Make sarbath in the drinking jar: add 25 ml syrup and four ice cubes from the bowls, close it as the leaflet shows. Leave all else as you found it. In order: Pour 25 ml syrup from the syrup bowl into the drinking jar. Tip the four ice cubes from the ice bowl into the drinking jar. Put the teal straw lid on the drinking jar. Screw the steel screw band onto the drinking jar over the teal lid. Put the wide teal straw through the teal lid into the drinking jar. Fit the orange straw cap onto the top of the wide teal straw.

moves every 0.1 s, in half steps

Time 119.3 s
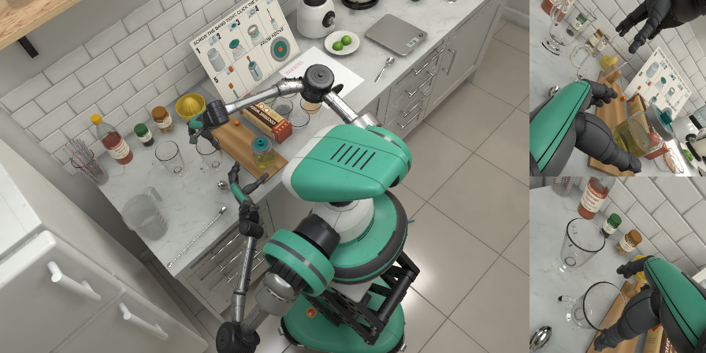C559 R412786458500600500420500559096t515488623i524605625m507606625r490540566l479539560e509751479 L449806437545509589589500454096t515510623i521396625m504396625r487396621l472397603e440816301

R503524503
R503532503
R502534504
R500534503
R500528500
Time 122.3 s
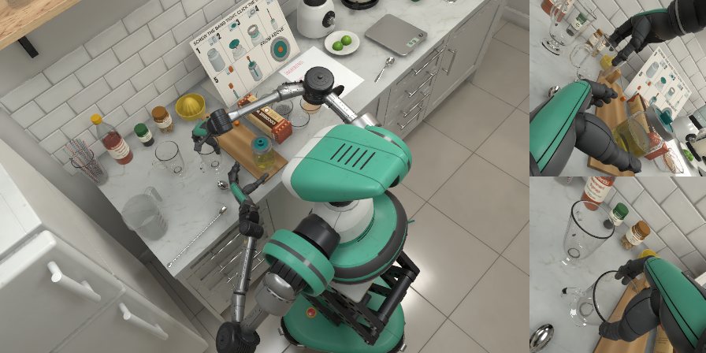C559 R413796458501600500420501559073t515505625i524594626m506593625r490541557l479540552e510755481 L449806437545509589589500454096t515510623i521396625m504396625r487396621l472397603e440816301

R501482499
R501474499r500502499l500501499
R501468499500502503500
R501466499
R501474499
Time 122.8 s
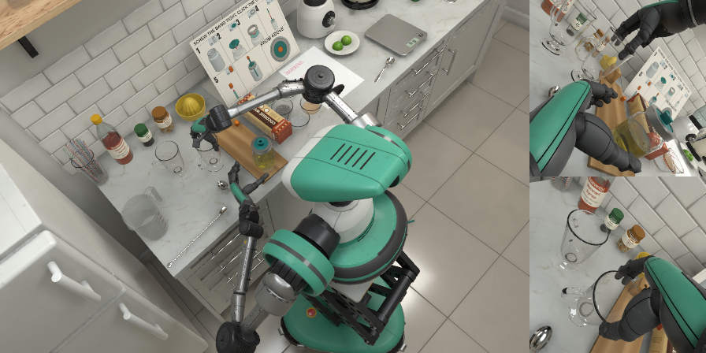C559 R413791458499600500420500560073t515505625i524594626m506593625r490543556l478542551e510753480 L449806437545509589589500454096t515510623i521396625m504396625r487396621l472397603e440816301

R500484500
hold
hold
hold
hold
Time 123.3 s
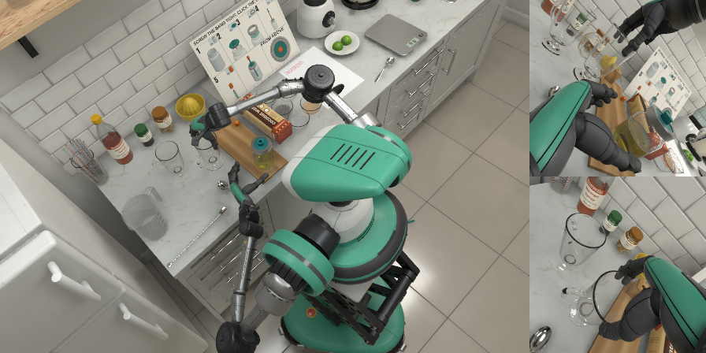C559 R413789458499600500420500560073t515505625i524594626m506593625r490543556l478542550e510752480 L449806437545509589589500454096t515510623i521396625m504396625r487396621l472397603e440816301

hold
R503498500
hold
hold
hold
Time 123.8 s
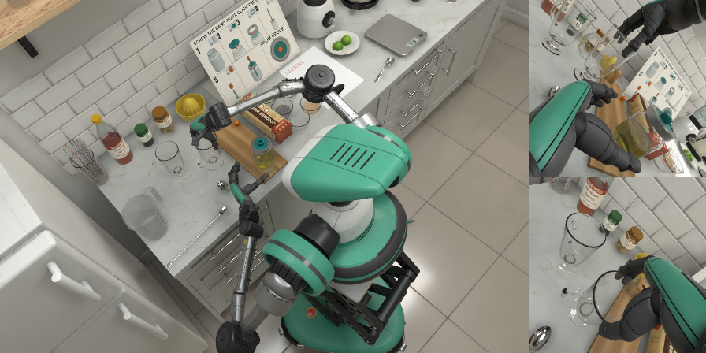C559 R413789458499600500420500560073t515505625i524594626m506593625r490543556l478542550e510752480 L449806437545509589589500454096t515510623i521396625m504396625r487396621l472397603e440816301

R501490499 L501494499e511508499
R503476497e502476494 L500480497501500501500e543518500
R503456497e506458490 L500462497e564518503
R503446497501500501500e506450487 L501452499e570508509
R504450498e505454488 L503454497e567502512
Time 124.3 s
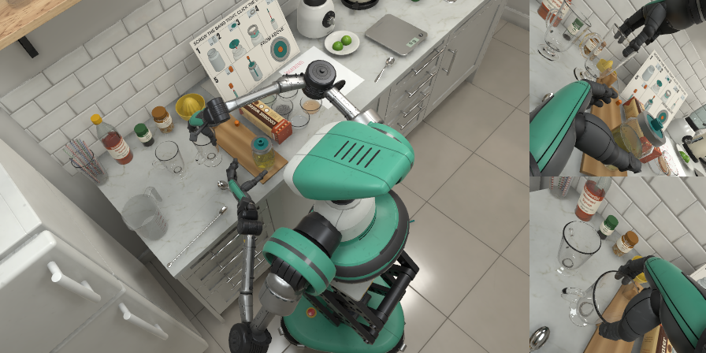C559 R413781458499600500420499560073t515505625i524594626m506593625r490543556l478542550e511745478 L449799437546509589589501454096t515510623i521396625m504396625r487396621l472397603e450818302

R501460501e506458490 L499462499e563498513
R497478503e504468493 L497478500e560500513
L499494501499498499500e549508514
Le527512508
R500500500
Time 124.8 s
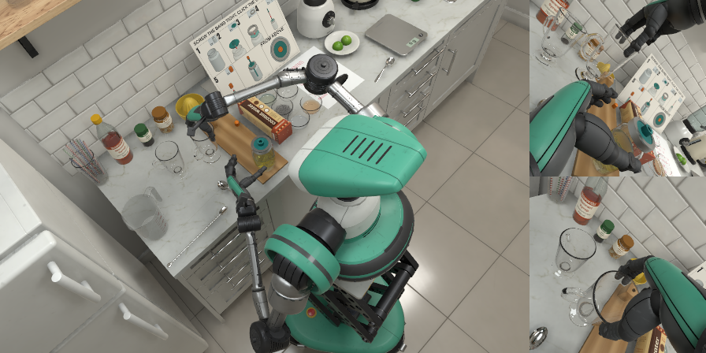C559 R413777458499600500420499560073t515505625i524594626m506593625r490543556l478542550e512739477 L449794437545509589589500455096t515510623i521396625m504396625r487396621l472397603e463819304

hold
R501494499
R504492498 Lt500492501i500507501m500504500r500505500l500503502
R507486501500498500500 Lt500487501i500513501m500509500r500511500l500507504
R507484501 Lt500486501i500514501m500512500r500513500l500509504
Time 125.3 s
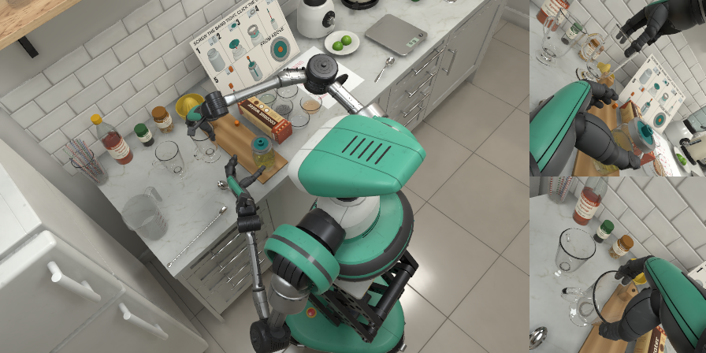C559 R413776458499600501420499560073t515505625i524594626m506593625r490543556l478542550e512738477 L449794437545509589589500455088t515504624i521403626m504400625r487401621l472400604e463820305

R504488501 Lt500495500i500505500m500512500r500506500l500509504e474484493
L500498500t500496500i500504500m500505500r500506500l500504502e454472486
L500498500i500499500m501500500l499501501e448466486
L500498500500502500500t500490500i500503500m501500500e451466489
L503498500t500499500m500502500l500501500e453466490
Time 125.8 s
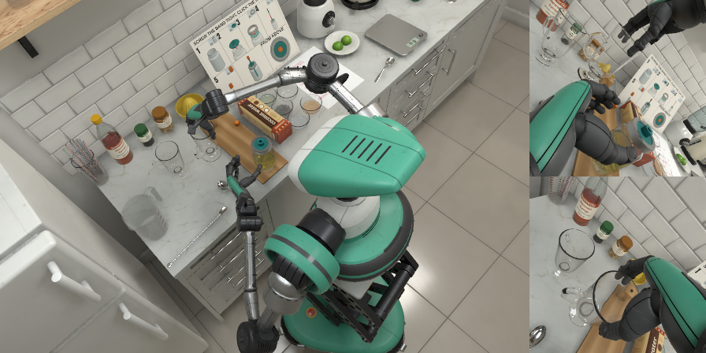C559 R414775459499600501420499559073t515505625i524594626m506593625r490543556l478542550e513738477 L449794437545509589589500455071t515495624i521410626m504409625r487411621l472409609e454813302

R510488504 L500500497500498500500t500494500e467474492
R526468510499496499500 L493500496500494500500t500504500
R545450519499494499500 L486500495500488500500m500501500
R564440525500492500500 L478502491500482500500
R580440531500492500500 L470506489500474500500
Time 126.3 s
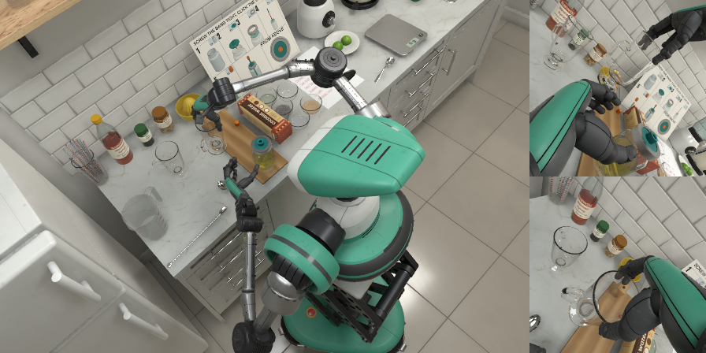C559 R422766462500600500417500556073t515505625i524594626m506593625r490543556l478542550e520735482 L446795436538509592592500462068t515494625i521412626m504411625r487411621l473413610e453812301

R587446534500490500500 L459508485500466500500
R590454537500490500500 L452510484500462500500
R594462538499490499500 L452510484500462497500e574538525
R597470541499488499500 L452510484500460497500e570536533
R600476541499488499500 L452508484500460500500e570534541
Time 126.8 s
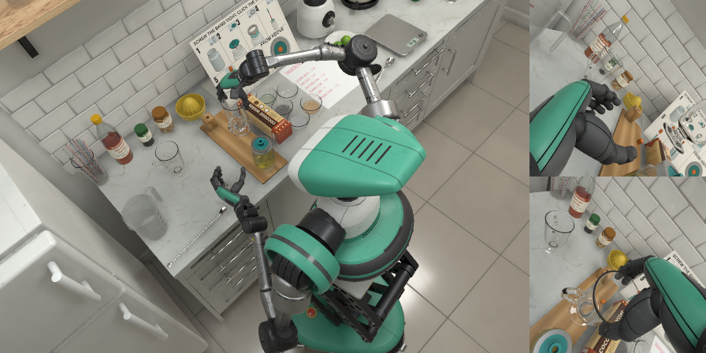C559 R446755472499600500413499549073t515505625i524594626m506593625r490543556l478542550e544736490 L433797433507508599600499493068t515495625i521412626m504411625r487411621l473413610e471822306

R600484541500490497500 L451510486500460500500
R600490541500490497500 L451510486501462499500
R600498541499490499500 L451512486500462497500e551520554
R600504541499490499500 L452512487500460497500e530514551
R599510542499490499500 L454508489500460500500e510512549
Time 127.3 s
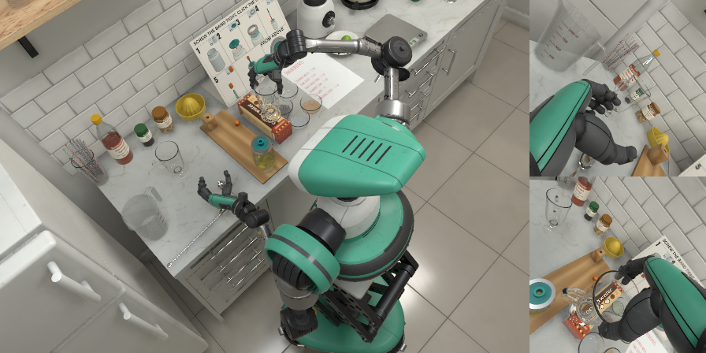C559 R473754483499600500409499540073t515505625i524594626m506593625r490543556l478542550e570743492 L418799429473508596596498528068t515495625i521412626m504411625r487411621l473413610e485828318

R597516541500488497500t503537494i498483501m501482498 L451508489500462500500e496510547
R590518537500490497500 L451510489500462497500e486508546
R578518532499492499500 L453508490500462497500e477504547
R561516525499494499500 L453508490501462499500e472502547
R541512517500494500500 L450510490500462500500e466500547
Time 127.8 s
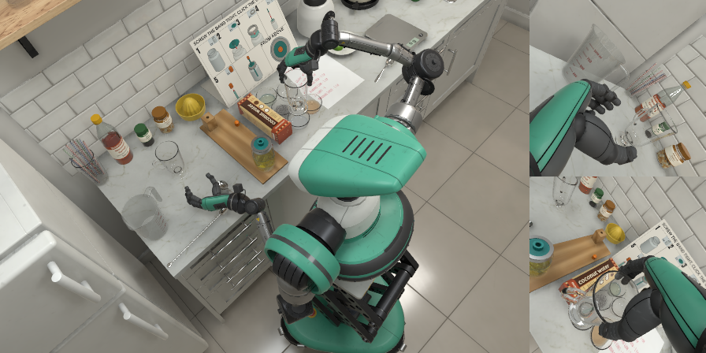C559 R495759492500600500406500533073t515505625i523594626m507593625r490543556l478542550e592751485 L404802426442508581581497559068t515495625i521412626m504411625r487411621l473413610e481830330

R522506509 L450510490500462497500e462496549
L450508490500462497500e458492551
R501498499 L451508492501462499500e455490551
L450510493501462499500e454486552
L450508493499462499500e452482554
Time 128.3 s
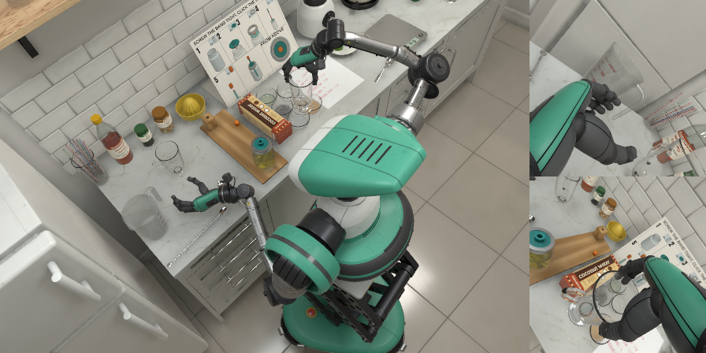C559 R498760493500600500405500531073t515505625i523594626m507593625r490543556l478542550e595752483 L389804423417508556555496583068t515495625i521412626m504411625r487411621l473413610e470828343

L451508492499462499500e457478555
L454508491500466497500
L458506493500470497500
L467506495500476497500
L479504497500484500500
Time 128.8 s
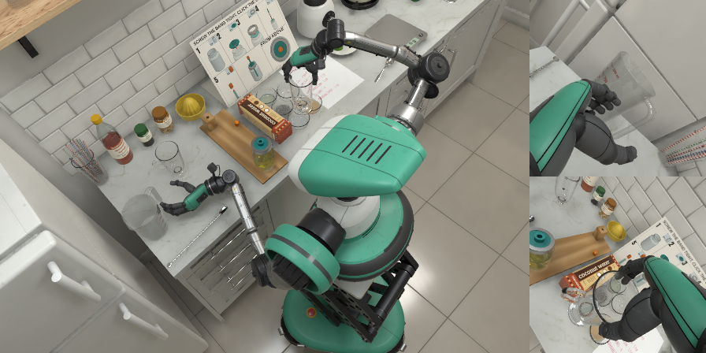C559 R498760493500600500405500531073t515505625i523594626m507593625r490543556l478542550e595752483 L377806420405509529528495596068t515495625i521412626m504411625r487411621l473413610e462823356

L489502498500490500500
hold
hold
hold
Li500513500m500512500r500512500l495496499
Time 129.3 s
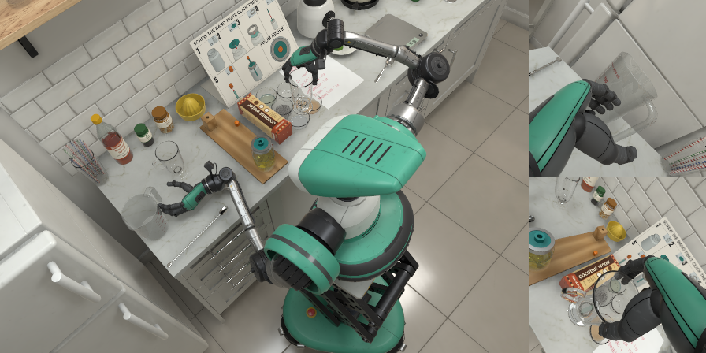C559 R498760493500600500405500531073t515505625i523594626m507593625r490543556l478542550e595752483 L375806420403509524524495597068t515495625i521412626m504411625r487411621l473413610e461822359

Li500514500m500511500l494496499
Li500514500m500511500r500512500
Lm500509500r500508500l498498499
hold
hold
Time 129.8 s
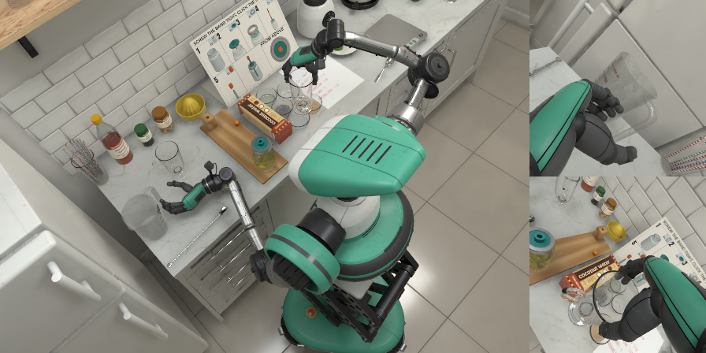C559 R498760493500600500405500531073t515505625i523594626m507593625r490543556l478542550e595752483 L375806420403509525524495597052t515495625i521428626m504427626r487427621l469412610e461822359

Ll499497499
hold
hold
L496500502
L491502508
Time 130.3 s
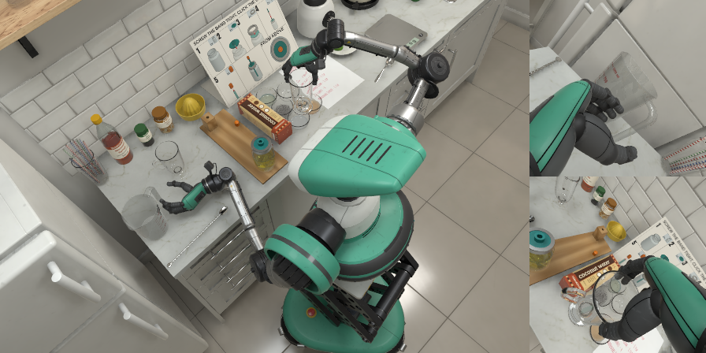C559 R498760493500600500405500531073t515505625i523594626m507593625r490543556l478542550e595752483 L375806420403509525524495597051t515495625i521428626m504429625r487428621l469411609e461821359

L485502514
L481504515
L478504515
L475504513501500499500
L475502510
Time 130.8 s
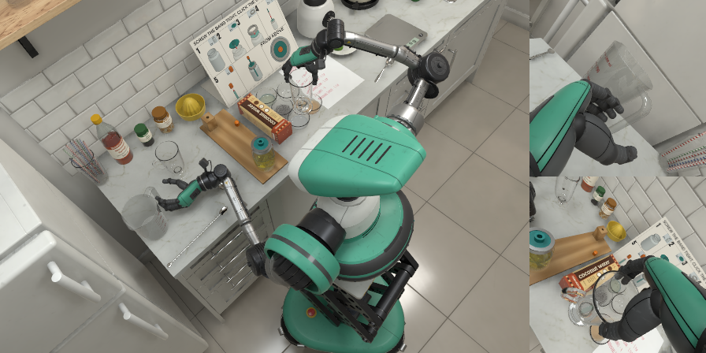C559 R498760493500600500405500531073t515505625i523594626m507593625r490543556l478542550e595752483 L370807423403509524524495597051t515495625i521428626m504429625r487428621l468411609e459818363

L474502509
L475502510
L477502514l500499500
L477500517e480480517
L477500517e477478514
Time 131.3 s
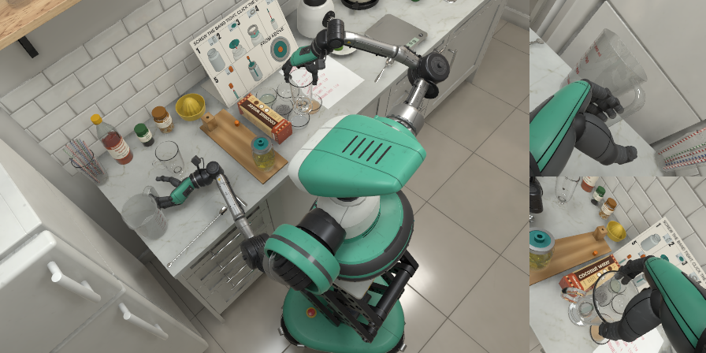C559 R498760493500600500405500531073t515505625i523594626m507593625r490543556l478542550e595752483 L363808427403509524524495597051t515495625i521428626m504429626r487428621l468410609e455814368

L477502514r500501500l500501500
L475502513r500502501l500502500
L474502509m500500499r500503501l500503501e496482520
L473502506l501505501e503486521
L479502503r500503499e508492521
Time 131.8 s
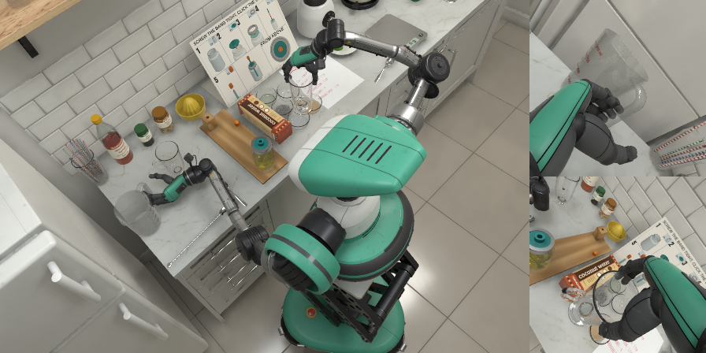C559 R498760493500600500405500531073t515505625i523594626m507593625r490543556l478542550e595752483 L356808430403509524523495597051t515495625i521428626m504429625r487429623l469413610e452809373

L486504501r500502498l501502500e511496518
Lm499499501r500500498l501502500e509498511
L499500501m499498502r500499498l501503500
Lr500498499
Lr500497500l501503500
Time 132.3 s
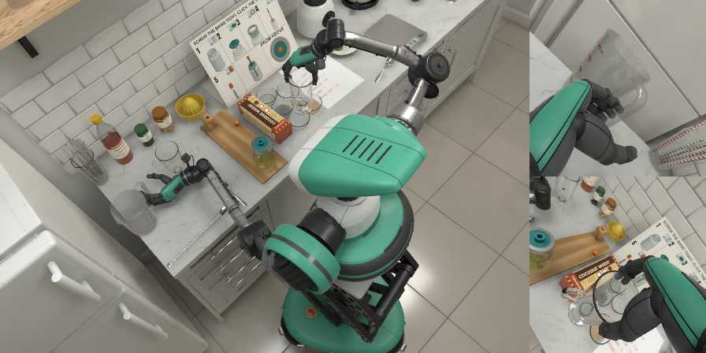C559 R498760493500600500405500531073t515505625i523594626m507593625r490543556l478542550e595752483 L354809430403509524524495597052t515495625i521428626m503427626r487429620l471419610e454808375

Lm501501500r500498501l501503500
L500498497497500500500m501501499r500500501l501503500
L500498497493500502500r500501501l500503500
L499496499490500502500m500501499l500503499e487500491
L499496499487500502500
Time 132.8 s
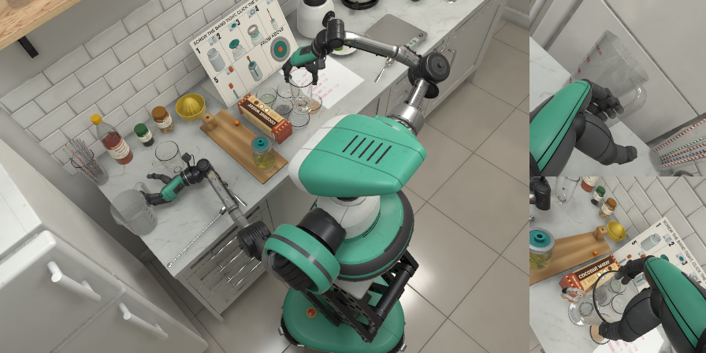C559 R498760493500600500405500531073t515505625i523594626m507593625r490543556l478542550e595752483 L354809430403509524524498597052t515495625i521428626m504429625r487427621l472423610e453808375

L494498500487500502500l501503499e484494494
L492498503490500502500
L488498505
L488500508e486482506
L489502506e489484506
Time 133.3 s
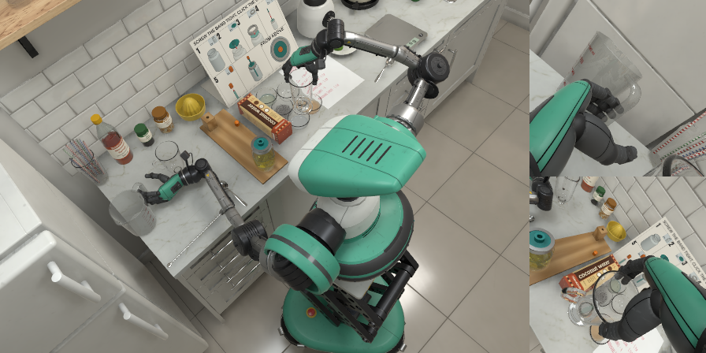C559 R498760493500600500405500531073t515505625i523594626m507593625r490543556l478542550e595752484 L351808431403510523523506597051t515495625i521428626m504429625r487428621l473426609e449805375

L492502503e499492507
Lm501499500r500501500e503498505
Lr500502500
L500498500m500499500r500503500
Lm499500500r500503500
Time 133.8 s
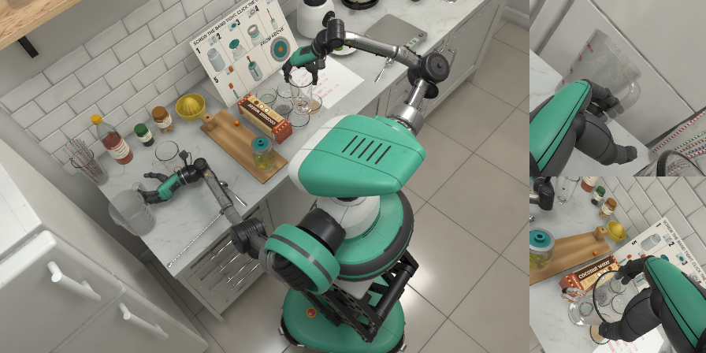C559 R498760493500600500405500531073t515505625i523594626m507593625r490543556l478542550e595752484 L350809432403510523523506597052t515495625i521428626m505428625r487428622l473426609e449804377

Ri499483501m499482498 Li500507500m499507500r500509500l500507500
Li501512499m500512498r500513497l500513499
Li501515496m500514494r499514495l500513499
Li500515496m501514494r500514495l501513497
Li499514495m501513493r501513494l502512497
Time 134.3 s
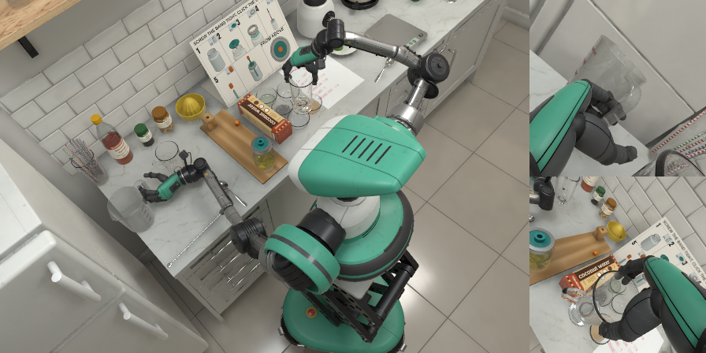C559 R498760493500600500405500531073t515505625i524594626m506593625r490543556l478542550e595752484 L350809432403510523523506597036t515495625i522444623m504444620r487443618l472439608e449804377

Li499513494m501512492r502512493l503512496
Li499511494m501512491r502512492l503511495
Li499507495m501511491r502511492l504510495
Li499505496m501510490r502510491l505509494
Li500503496m502508491r503508492l505509494
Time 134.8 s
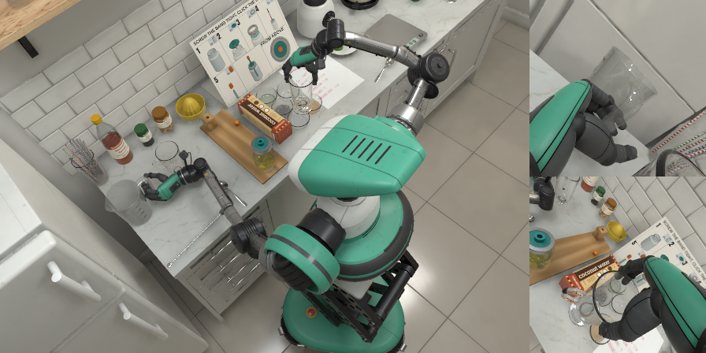C559 R498760493500600500405500531073t515505625i524594626m506593625r490543556l478542550e595752484 L350809432403510523523506597018t515495625i520460615m506464607r490461607l477455602e449804377

Li500502497m500503495r500507492l505509493
Li500501498m499497503r500501499l502505495
Lm498490510r499497503l502500497
Lr500495505l500496500
Lm500489509r500496504l499495501
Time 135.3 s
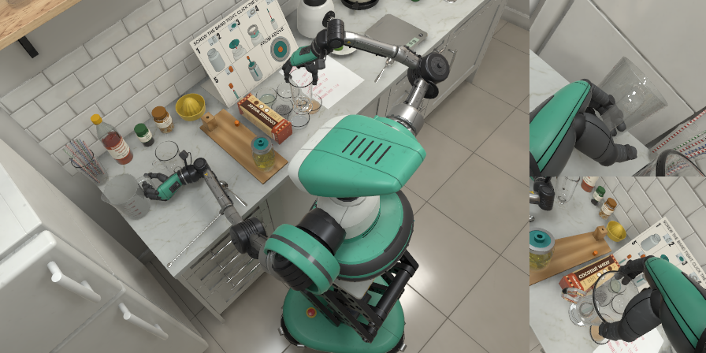C559 R498760493500600500405500531073t515505625i524594626m506593625r490543556l478542550e595752484 L350809432403510523523506597019t515495625i520462612m504461609r490463604l479460596e449804377

Lm501489509l498494502
Lm501491507l499496502
Lm499496503l501500501
Lm500503497l503505500
Lm501509492
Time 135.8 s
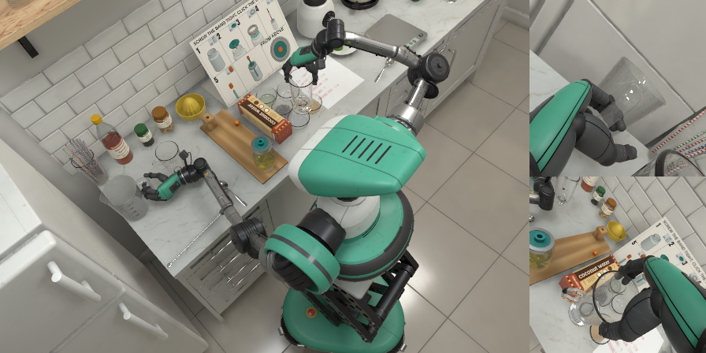C559 R498760493500600500405500531073t515505625i524594626m506593625r490543556l478542550e595752484 L350809432403510523523506597022t515495625i520462612m505454614r490461606l477454600e449804377

Lm502510490l503506498
Lm501510490l504507496
Lm500502499l502503497
Lm499497504l501500498
Li500502498m499496502r500502498l500498499
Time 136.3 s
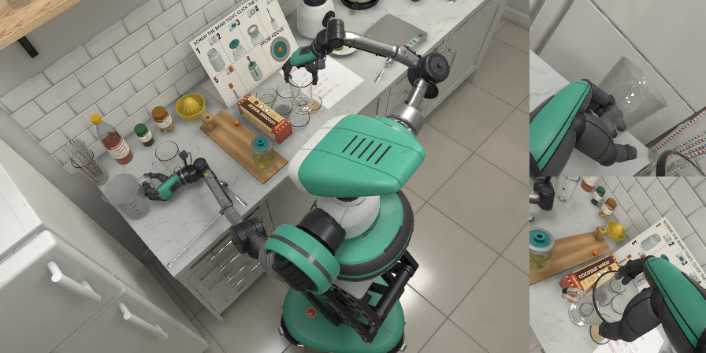C559 R498760493500600500405500531073t515505625i524594626m506593625r490543556l478542550e595752484 L350809432403510523523506597017t515495625i520462612m506465605r490461606l480462596e449804377

Li500505495m500507491r502509490l503506493
Li499506494m500509489r501509490l503508492
Li499505494m500508492r501509490
Li499503495m500503496r500507489
Li499501496r501507489
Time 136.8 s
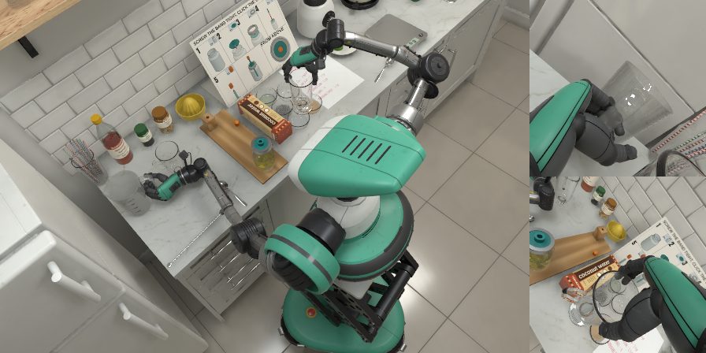C559 R498760493500600500405500531073t515505625i524594626m506593625r490543556l478542550e595752484 L350809432403510523523506597010t515495625i519469604m505472597r491471596l481468590e449804377

Li500500497m499502496r501506490
Li500499498m499502496r500503492
Li501498498m499503495r500502493
Li501497499m500503495r500502493
Li501498498m500502496r500501493
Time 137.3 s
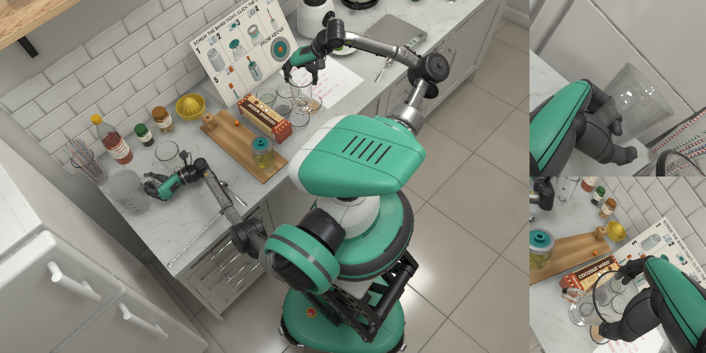C559 R498760493500600500405500531073t515505625i524594626m506593625r490543556l478542550e595752484 L350809432403510523523506597008t515495625i519469598m504475591r492476584l480470588e449804377

Li501500496r500500495
Li500502495r500499495
Li500500496m500498501r500497498l502498500
Li499501495m501497498r500499496l504501494
Li499501495r500499495l504503493
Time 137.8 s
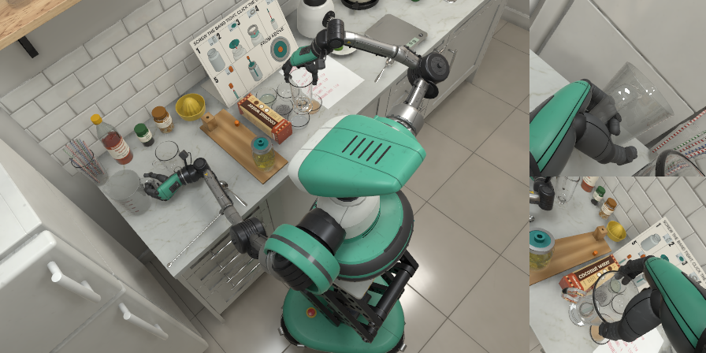C559 R498760493500600500405500531073t515505625i524594626m506593625r490543556l478542550e595752484 L350809432403510523523506597008t515495625i519469592m505475588r492474577l481470586e449804377

Li499501494m501498496r500499495l504503492
Li500501495m500499496r499498496l503502493
Li500500495m500499496r499498496l503501494
Li500500496m500499496r499498497l503501493
Li500499496m500498496r499498497l504502492
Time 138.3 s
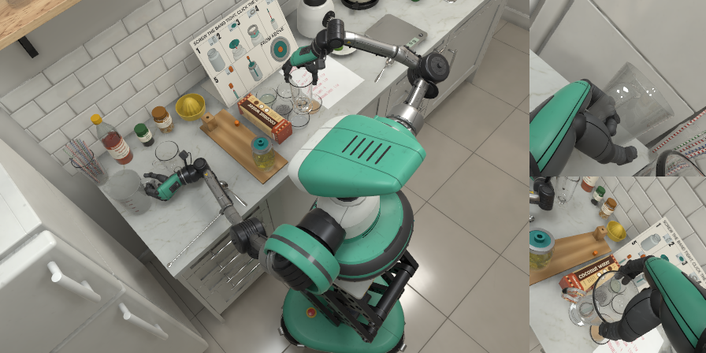C559 R498760493500600500405500531073t515505625i524594626m506593625r490543556l478542550e595752484 L350809432403510523523506597009t515495625i519470584m505473582r492473570l482473578e449804377

Li500499496m500498497r499497497l504502492
Li501499496m500497497l503501492
Li501499497m500497498r499497498
Li501498496m500497498r499497499
L500500500501502499500m500496499
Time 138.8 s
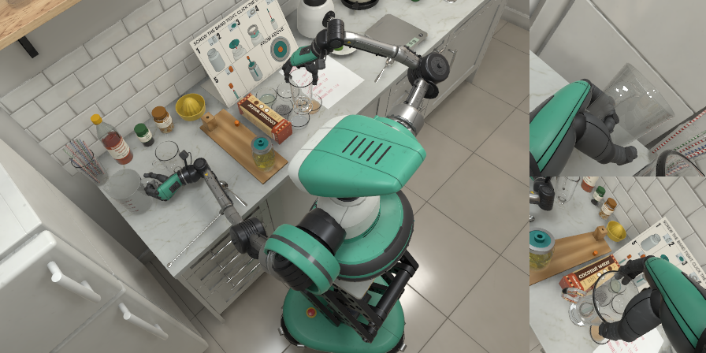C559 R498760493500600500405500531073t515505625i524594626m506593625r490543556l478542550e595752484 L350809432403509522523507597011t515495625i520468577m506469575r491471566l483473572e449804377

Lm500496499r499498500l502501498
Lm500496499
Lm500496498
L500496500l503501497
L500490497m499497498
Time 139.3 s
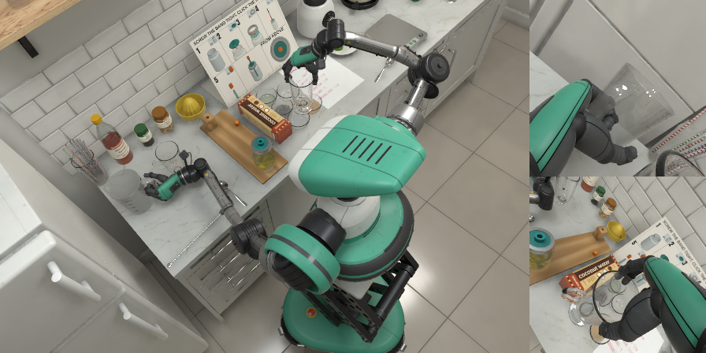C559 R498760493500600500405500531073t515505625i524594626m506593625r490543556l478542550e595752484 L350808432403510523524507597013t515495625i520467576m506466572r491470566l483473573e449804376

L502480494e492502488
L507470493e490504481
L509462490i500499499
L509460490
L508464491i500500498r499499500
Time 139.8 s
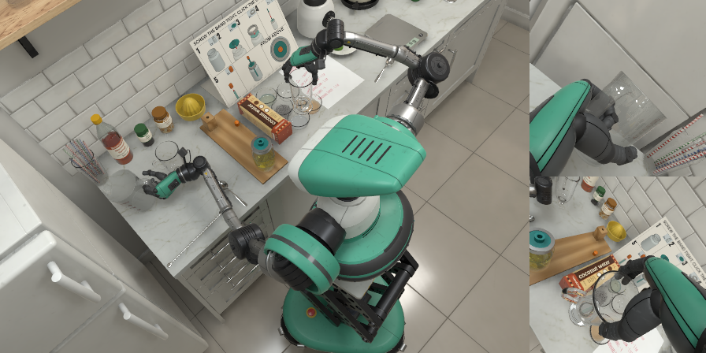C559 R498760493500600500405500531073t515505625i524594626m506593625r490543556l478542550e595752483 L352801430403510524524506597015t515495625i520466575m505464570r491469565l483474571e447806372

L504474493
L501486496m500499499
Ll503500498
Lm500499499l503500497
Lm500499499r500499501
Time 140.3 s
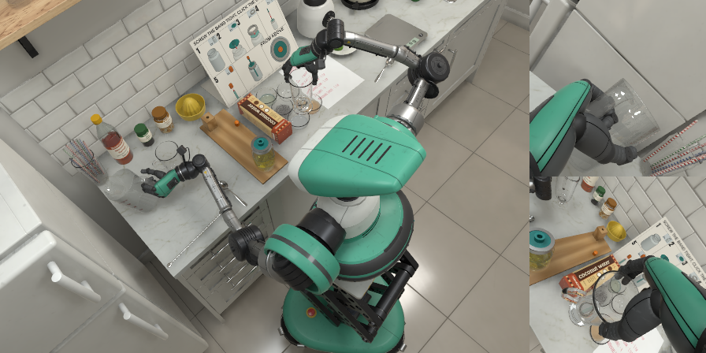C559 R498760493500600500405500531073t515505625i524594626m506593625r490543556l478542550e595752483 L353797429403510523524506597015t515495625i520467574m505464570r491469565l483474570e447806371

Lt499503500i500498498m500497499r499497500l502499498
Lt501488500i500499499m501499500r500497497l500495502
Lt503472500m501500501l500495502
Lt503472500i500498496m501498495r500498496l501497498
Ri498482501m501482498 Lt503472497m501499493r499498495l501500494
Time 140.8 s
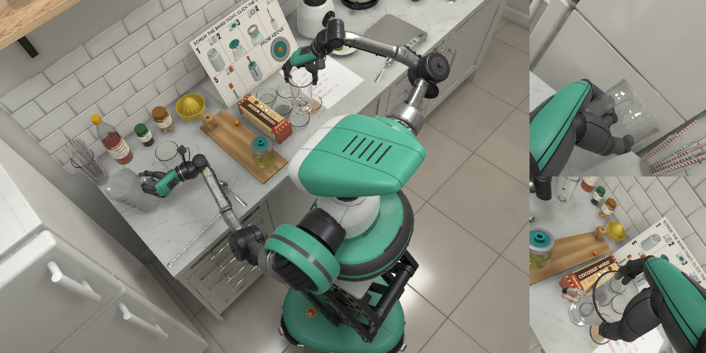C559 R498760493500600500405500531073t515505625i524594626m506593625r490543556l478542550e595752483 L353797429403510523524506597000t517476625i520465572m506463569r491466563l482470570e447806371

Lt499472494m501500492r499498496
L501500499t500471493m500500493r499498496
Lt501472490m500499495r499497497l501500499
Lt502479492i499502500r499497498
Lt499488494r499496499
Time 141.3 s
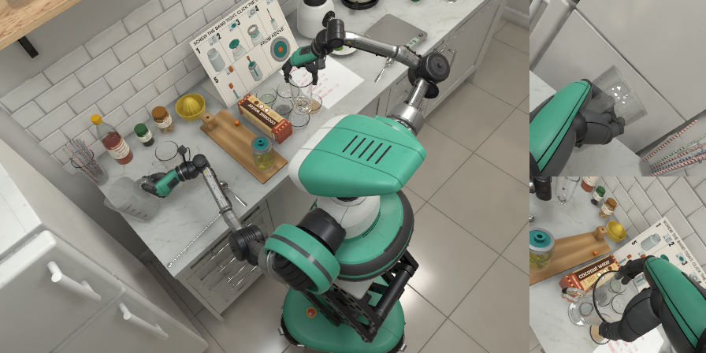C559 R498760493500600500405500531073t515505625i523594626m507593625r490543556l478542550e595752483 L353798429403510523524506597000t516448619i520461569m506462562r490464559l481471565e447807371

Lt497498497r500496500
hold
Lt501510504r500499500
Lr500500499
L501494499t502506504r500500498
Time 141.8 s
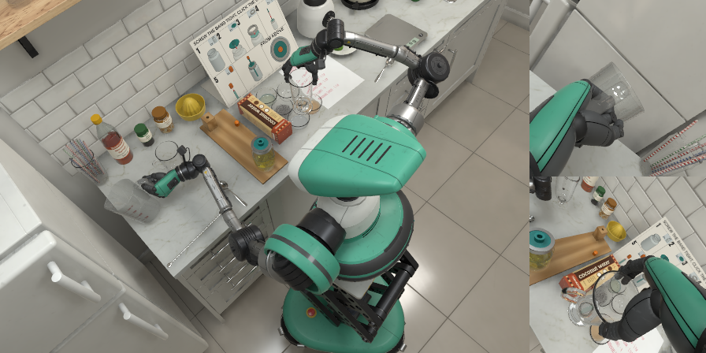C559 R498760493500600500405500531073t515505625i523594626m507593625r490543556l478542550e595752483 L353798429403510523524506597000t513455621i520463570m506462560r490463559l482471566e447807371

L503488497t501501501
L507480493t501499500r500498497
L509470490r500497498
L509462487
L510456485
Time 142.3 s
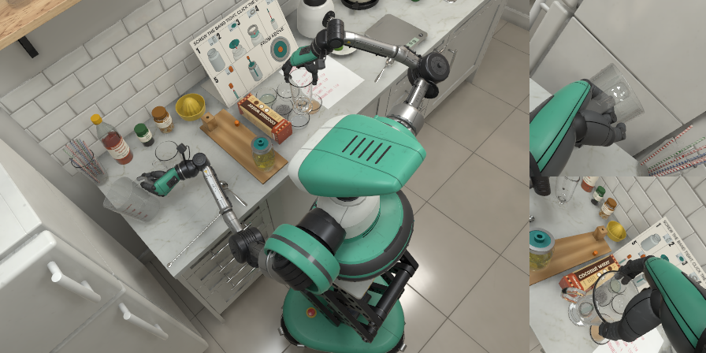C559 R498760493500600500405500531073t515505625i523594626m507593625r490543556l478542550e595752483 L354793428403510524524506597000t514458622i520463570m506462560r490463558l482471565e447808370

L512456487
L511460488t505498500r499500501
L508468491r499500502
L507478493r499499503
L504488496
